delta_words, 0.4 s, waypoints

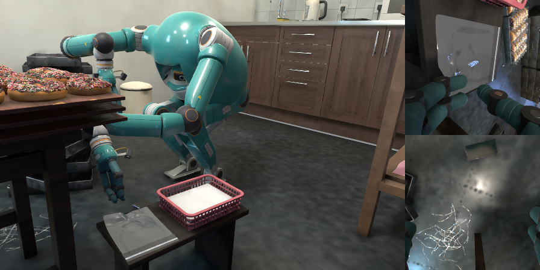R -344 258 1080, 0 100 0, 72 0 -70, 126, tips 0 -75 146, 12 74 147, -12 74 147. L -211 413 724, 45 68 -58, 42 -73 -54, 10, tips 0 14 145, 12 -14 146, -12 -13 147. Camera 722, 1 30 95, 100 -4 0

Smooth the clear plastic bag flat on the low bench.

R right 0 L right 10 down 32 near 29 tipaway 10 cw 6 tipleft 7 open 1t500500500i500501500m500500500
